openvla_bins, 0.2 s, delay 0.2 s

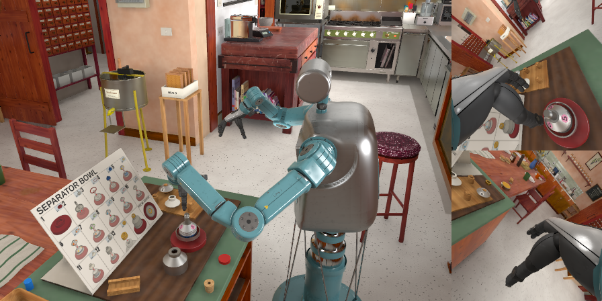R 32 -72 1724, 1 90 44, -96 -11 26, 96, tips 15 -12 123, 21 106 124, 4 106 125. L -150 177 1304, 1 90 43, 13 43 -89, 73, tips 15 -3 125, 21 -90 126, 4 -91 126. Base. Camera 1697, -1 -90 -44

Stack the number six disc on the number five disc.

128 128 128 128 128 128 255 128 128 128 128 128 128 128 128 128 115 118 159 129 106 118 193 128 128 128 128 128 128 128 128 128 128 128 128
